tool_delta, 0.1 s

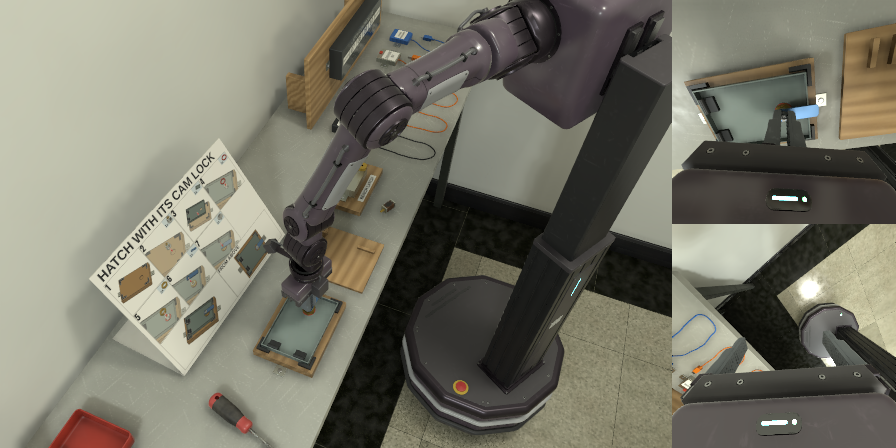R 602 988 1490, 0 100 0, 60 0 -80, 110. L -54 1113 685, 0 100 0, 61 0 79, 8. Base. Camera 2025, 0 78 63, 100 -1 0

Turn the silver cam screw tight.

R500500500 L500501502500500557492 B500500500
